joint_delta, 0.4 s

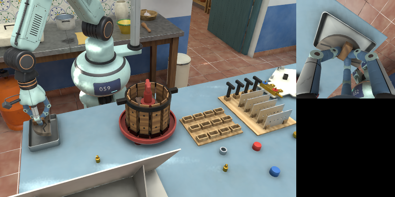R joints 44 27 111 13 35 126, 332 -322 77, 5 0 -100, -100 0 -5, 12, tips 0 -19 146, 6 9 142, -6 9 142. Torso joints 280. Base. Camera 1129 -180 687, -75 29 -59, 36 93 1

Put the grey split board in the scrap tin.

R497526507519468482488t500519490i490489492m510489492 B500500500
